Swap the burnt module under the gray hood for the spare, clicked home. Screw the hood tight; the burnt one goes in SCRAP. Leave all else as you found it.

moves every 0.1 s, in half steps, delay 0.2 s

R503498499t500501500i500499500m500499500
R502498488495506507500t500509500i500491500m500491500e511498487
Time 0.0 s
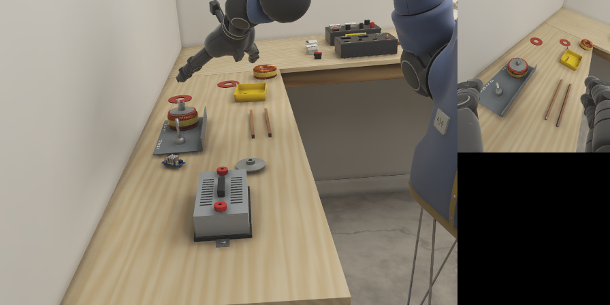C524 R488570541472557577590487542152t500408677i515590678m485590678e573458537

R504498472485514518500t500512500i500488500m500488500e526496475
R505500444472528532500t500511499i500489499m500489499e516496491
R506504424458542547500t500508499i500490499m500490499e488500521
R503508412450554552500t500506500i500489500m500489500e470504538
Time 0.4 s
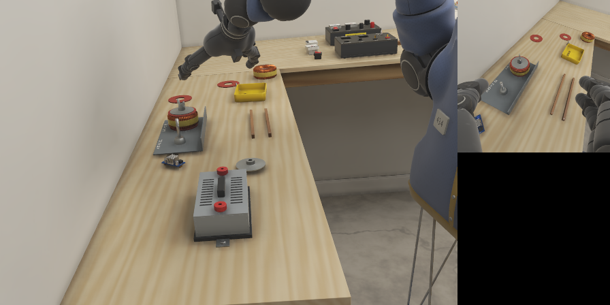C524 R488570537472560575593498536138t500418677i515580679m485580679e576457535

R505510408448558552500t500506500i500488500m500488500
R505508408449560548500t500506500i500488500m500488500
R506506409451564544500t500507500i500488500m500488500
R505508406449568542500t500508500i500488500m500488500e449516542
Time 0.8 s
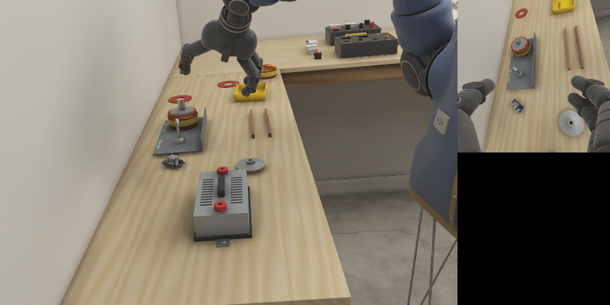C524 R489572519474574562592538493116t500427677i515566678m485566678e572457540

R504508410451568536500t500509500i500488500m500488500e448518539
R505506413453568532500t500509500i500488500m500488500e443522541
R506508415454570528500t500509500i500488500m500488500e439528542
R505508413455572526500t500509500i500488500m500488500
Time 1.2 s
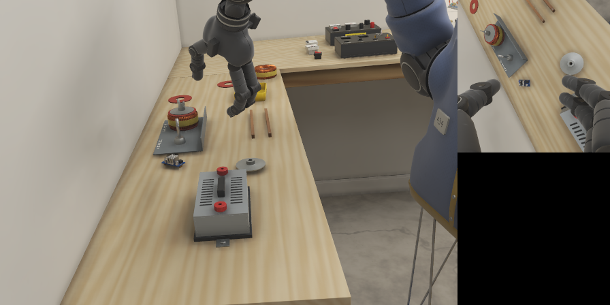C524 R489574500477586546562549439092t500437677i515552678m485552678e563460547

R505510413457572521500t500510500i500488500m500488500
R505508413455574518500t500510500i500488500m500488500e430540537
R505510413455576514500t500512500i500488500m500488500e430544537
R505508415456576510500t500512500i500488500m500488500e429546534
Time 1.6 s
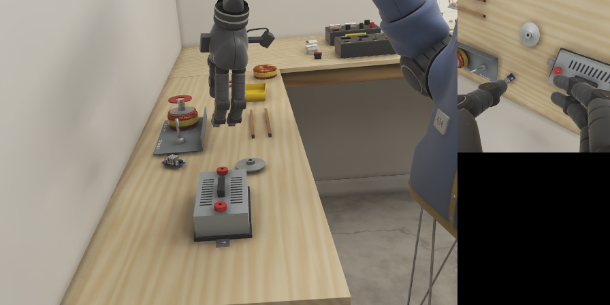C524 R490577481480594528512530405067t500448677i515537678m485537678e551466554

R505510415458576506500t500512500i500495500m500495500e426552529
R505510415459578503500t500512500i500495500m500495500e425556527
R505510415460578499500t500512500e428560524
R503514420466570494500t500501500i500498500m500498500e432560512
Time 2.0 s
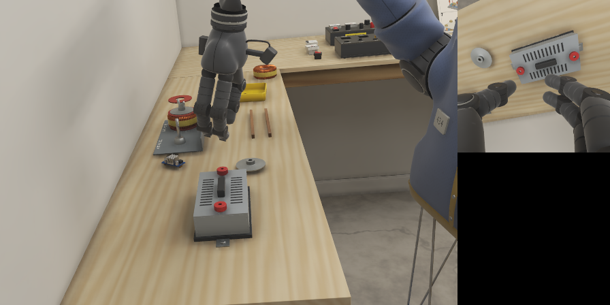C524 R491579463484598508457500410041t500463677i515526678m485526678e538475559

R501522430474560491500t500503499i500496499m500496499e436560501
R499534449488542487500t500505500i500499500m500499500e449550482
R498544470499522485500t500505499i500498499m500498499e461540465
R495544483507508486500t500507498i500496499m500496499e472530458
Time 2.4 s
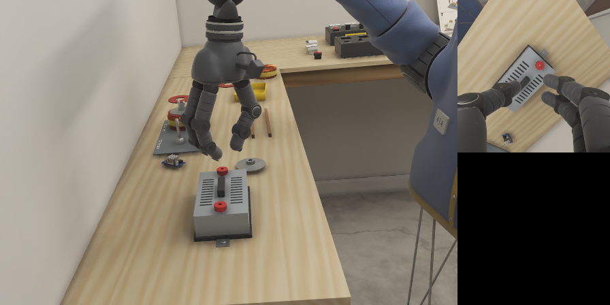C524 R491582449488599494423487438032t500468677i515524678m485523678e525486560

R495540490509502486500t500499500i500501500m500501500e488516456
R498526493508500490500t500502500i500499500m500499500e499504466
Rt500505499i500497499m500497499e502500484
R504498501t500509497i500494498m500494498
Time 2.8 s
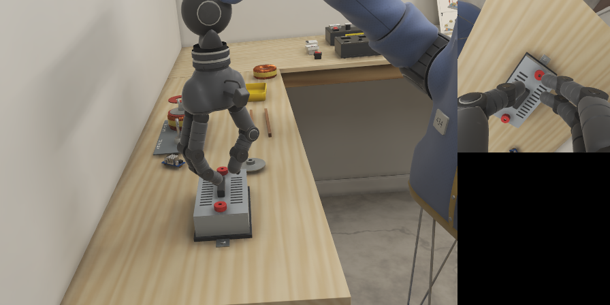C524 R490592444500600499415499447024t500474676i515521677m485521677e520491551

Rt500499501i500503501m500503501
hold
hold
R501498496
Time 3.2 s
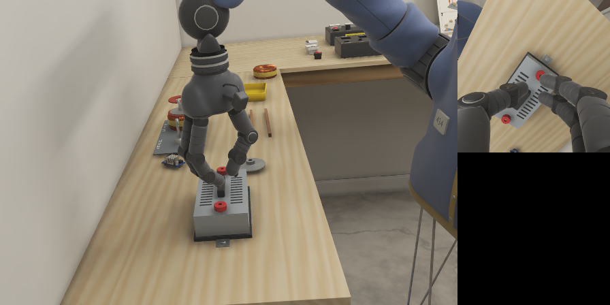C524 R490592444500600500416500446018t500479675i515520677m485520677e520491550

R504496495
hold
hold
hold
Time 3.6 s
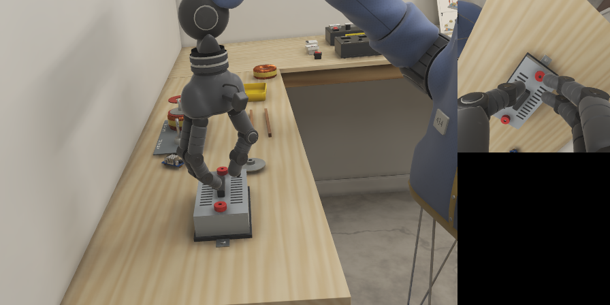C524 R490592444500600500416500446025t500475676i515523678m485523678e520491549

R499514496500504500500
R498530493499506502500
R495544490499508502500
R495548490499508502500t500504500i500496500m500496500e475528493
R498542493499506502500t500505500i500495500m500495500e480524495
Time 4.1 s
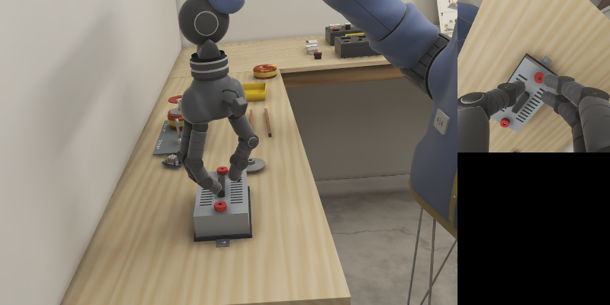C524 R490595443500600500414500448025t500475676i515523678m485523678e519493549

R501528496i500495500m500495500e485518499
R503514499t500505500i500495500m500495500e489512500
Rt500505500i500495500m500495500e496506501
Rt500505500i500495500m500501500
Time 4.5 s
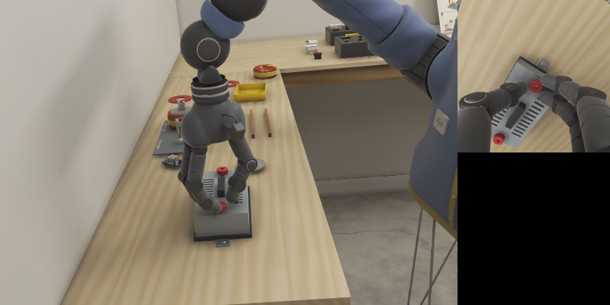C524 R489604442499600499412499452018t500479676i515520678m485520678e515497548

Rt500501500i500499500m500499500
R503498499500496500500t500503498i500497498m500496498
R503498499500472500500t500506497i500494497m500492497
R502498501500442500500m500493498e512486496
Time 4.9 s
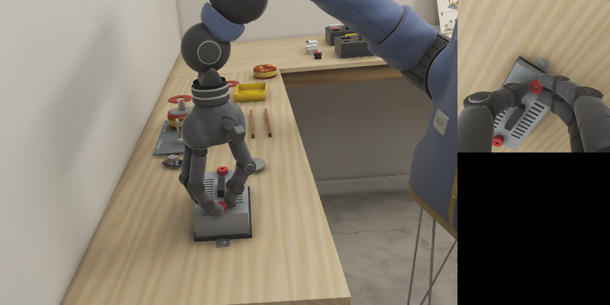C524 R489605442499600499412499452012t500483677i515517679m485518678e515498548

R500496500500416500500
R500496500500402500500t500507498i500493498e525472490
R500496500500396500500t500508497m500493498
R499496497500394500500i500492498e530470487
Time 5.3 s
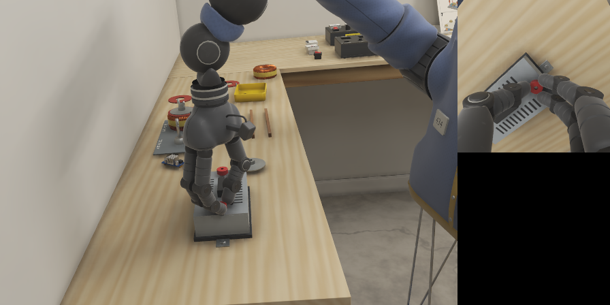C524 R488605442499600499436499424010t500484676i515516678m485516678e517495548

R499498497500394500500
R499498497499396502500i500493497e531472483
R499496497499396502500
R499496497500394500500e535472478
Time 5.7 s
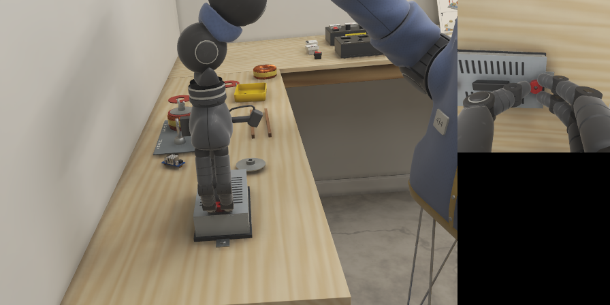C524 R488605442500600499507499400008t500484676i515515678m485515678e524488545

R499498497500394500500
R499496496499392502500e538472475
R499496496499390502500
R499496496500390500500e540472470
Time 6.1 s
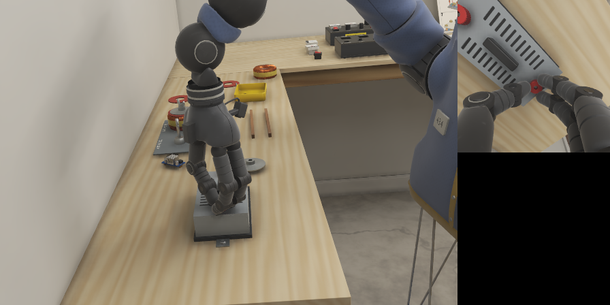C524 R487605442500600500574500432008t500484676i515515678m485515678e531482541

R499496496500390500500
R502496494499390502500
R502496494499390502500e543478468
R504496495499388502500
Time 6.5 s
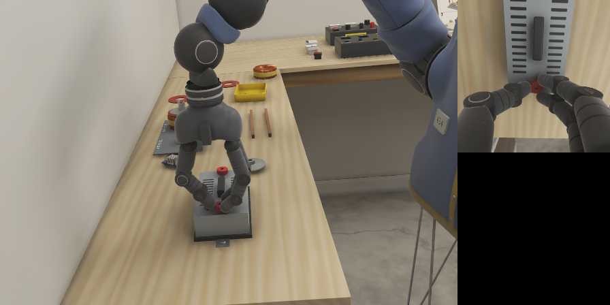C524 R487605441500600500600500506008t500485676i515515678m485515678e540476535

R504496495500388500500
R503496497500390500500m500493497e542484464
R503496497500392500500
R505496498499390502500
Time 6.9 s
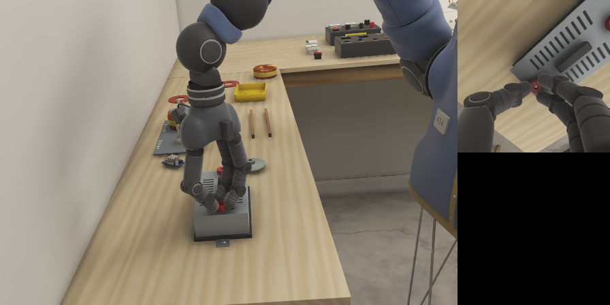C524 R488605441500600500564500577007t500485676i515515678m485515678e550471528

R504498499499390502500t500504498i500497499m500495498e541490461
R504498499500396500500t500501500i500501501m500497499
R504500499500400500500e521498476
R504500501500400500500i500500501m500499500e507500492
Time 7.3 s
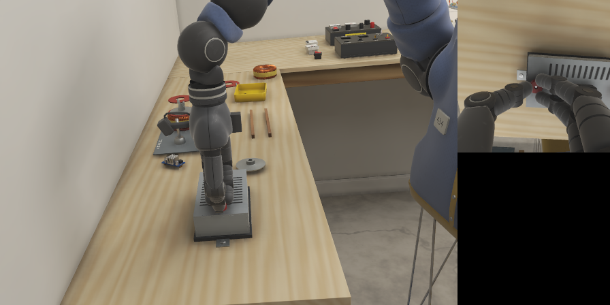C524 R488604441499600500490500600003t500487675i515511676m485513677e560467521

R504500501500400500500i500499500m500498500e498502499
R504500501500400500500t500503499e495502502
R504500501500400500500e492502504
R502500501500412500500t500499500i500502500m500501500e483504513
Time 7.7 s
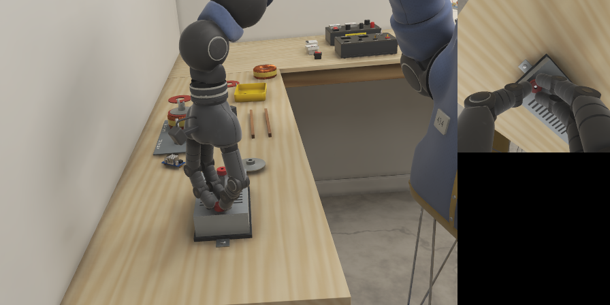C524 R489604441499600500433500574004t500486676i515512677m485513677e564467518

R502498501500432500500t500494501i500507501m500506501e467508527
R501496498500486500500t500491501i500510501m500510501e443514548
R501492498500542500500t500491501i500509501m500510501e423524562
R503492499500582500500m500506500e428526553
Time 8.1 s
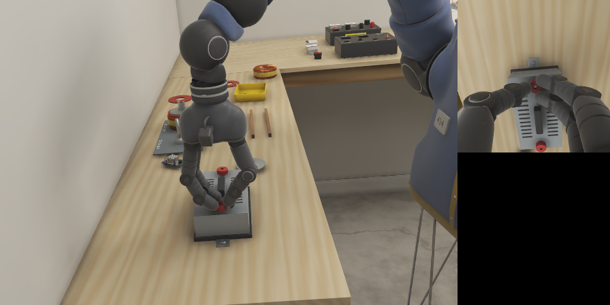C524 R489604441500600499401500511007t500484676i515514677m485513677e561467521

R503492497502602501500t500498500m500502500e443526535
R504494495502610501500e452526523
R502498494500610500500
R499498496500610500500
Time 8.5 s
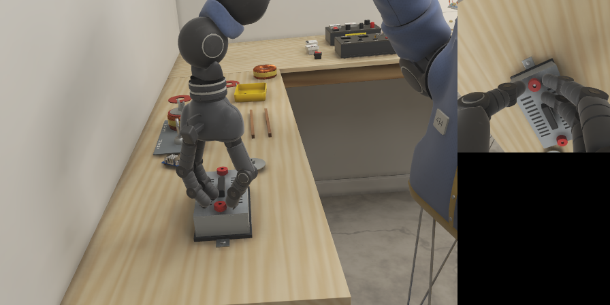C524 R488603441500600499412500548024t500476677i515522678m485523678e548471532

R499498497501610498500
R499500497501612498500e455532514
R499500497502610501500
R501498498502608501500
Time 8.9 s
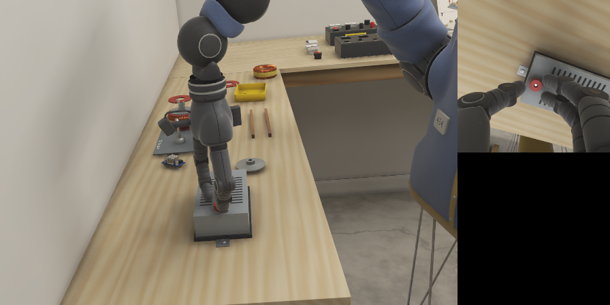C524 R488603441499600499474501596024t500476677i515523678m485523678e538477538

R502498501500610500500
R499500502500608500500
R500500500500608500500e461534509
R503500499503604499500
